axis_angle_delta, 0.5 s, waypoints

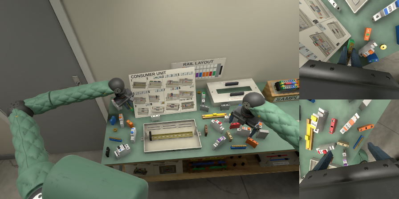R 620 -484 132, 0 0 -100, -64 -77 0, 110. L 711 166 127, 13 -12 -98, -74 65 -18, 13. Camera 10 -181 992, 65 19 -73, 18 -98 -10

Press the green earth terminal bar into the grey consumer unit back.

right position: 0.1 0.0 -0.1
left position: -5.5 -11.9 -1.1; rotation: 0.07 0.18 0.98 40.9; gripper: 0.0
